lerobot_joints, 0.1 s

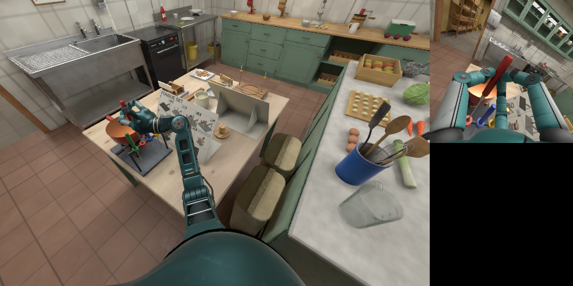R joints -25 37 89 80 -77 38, 565 428 1171, 52 85 -2, 85 -52 -1, 7, tips 0 -21 152, 6 4 147, -7 4 147. Torso joints 665. Base. Head 9 49. Camera 108 12 1558, 65 10 -75, 15 -99 0
{"j1.pos": -24.6, "j2.pos": 37.1, "j3.pos": 88.8, "j4.pos": 80.1, "j5.pos": -77.2, "j6.pos": 38.2, "grip.pos": 5, "thumb_x.pos": 0.0, "thumb_y.pos": -21.2, "thumb_z.pos": 152.3, "index_x.pos": 6.4, "index_y.pos": 3.7, "index_z.pos": 146.9, "middle_x.pos": -6.5, "middle_y.pos": 3.8, "middle_z.pos": 146.8, "t1.pos": 665.3, "forward.pos": 0.0, "left.pos": 0.0, "turn_left.pos": 0.0, "pan.pos": 8.6, "tilt.pos": 48.7}

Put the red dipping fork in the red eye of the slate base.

{"j1.pos": -24.6, "j2.pos": 36.8, "j3.pos": 88.5, "j4.pos": 80.2, "j5.pos": -77.1, "j6.pos": 37.6, "grip.pos": 0, "thumb_x.pos": 0.0, "thumb_y.pos": 5.2, "thumb_z.pos": 137.9, "index_x.pos": -10.5, "index_y.pos": -6.5, "index_z.pos": 133.4, "middle_x.pos": 10.0, "middle_y.pos": -5.7, "middle_z.pos": 134.0, "t1.pos": 665.3, "forward.pos": 0.2, "left.pos": 0.0, "turn_left.pos": 0.0, "pan.pos": 8.6, "tilt.pos": 48.7}
